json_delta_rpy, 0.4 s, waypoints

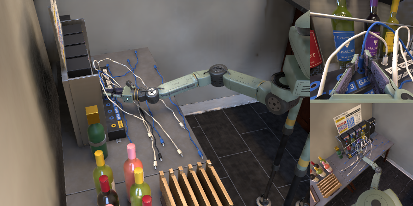R 1074 -152 882, 100 -7 -3, -7 -100 2, 14. Base. Camera 651 1219 1924, 10 -78 -62, -99 -10 -3

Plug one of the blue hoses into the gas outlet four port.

{"arm": {"position": {"x": -2.6, "y": -3.5, "z": -5.0}, "rotation": {"roll": -0.2, "pitch": 0.6, "yaw": 0.0}, "grip": 0.00}}
